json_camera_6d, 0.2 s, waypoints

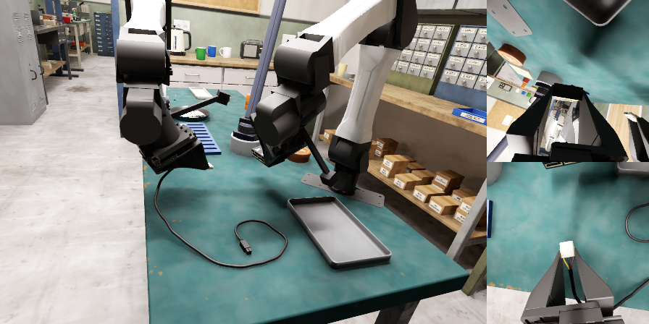R -86 1 611, 27 74 62, 57 40 -72, 22. L 73 -7 647, -29 30 91, -86 33 -38, 44. Camera 346, 11 -90 -42
{"right": {"position": [-0.086, 0.001, 0.611], "rotation": [0.781, -0.540, 0.313, 0.565, 0.399, -0.722], "gripper": 0.022}, "left": {"position": [0.073, -0.007, 0.647], "rotation": [0.414, 0.895, -0.168, -0.864, 0.328, -0.383], "gripper": 0.044}}

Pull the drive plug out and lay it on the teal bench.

{"right": {"position": [-0.066, 0.020, 0.612], "rotation": [0.779, -0.563, 0.275, 0.547, 0.397, -0.737], "gripper": 0.012}, "left": {"position": [0.086, 0.000, 0.639], "rotation": [0.472, 0.873, -0.124, -0.798, 0.363, -0.480], "gripper": 0.034}}
